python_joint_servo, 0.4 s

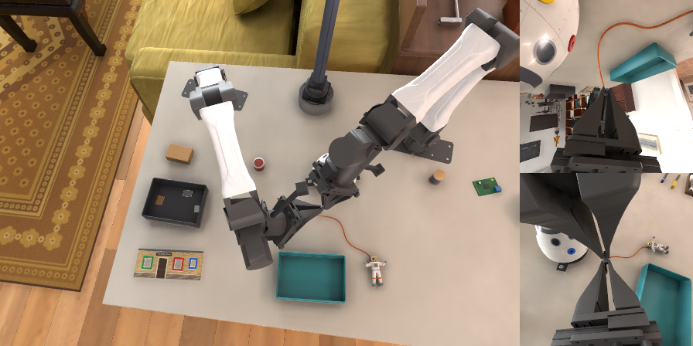R joints 34 50 61 67 37 75, 357 96 102, -43 68 -60, 71 66 24, 8. L joints 37 -16 131 21 92 -18, 339 115 103, 57 -39 -72, 73 64 24, 8. Camera 642 107 944, -36 -18 -91, -32 95 -6
right.servo_j([0.594, 0.874, 1.058, 1.168, 0.640, 1.316])
right.gripper.move(0.008)
left.servo_j([0.641, -0.276, 2.291, 0.363, 1.599, -0.320])
left.gripper.move(0.008)

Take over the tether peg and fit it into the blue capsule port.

right.servo_j([0.594, 0.874, 1.061, 1.166, 0.639, 1.323])
right.gripper.move(0.000)
left.servo_j([0.641, -0.276, 2.291, 0.363, 1.600, -0.319])
left.gripper.move(0.022)
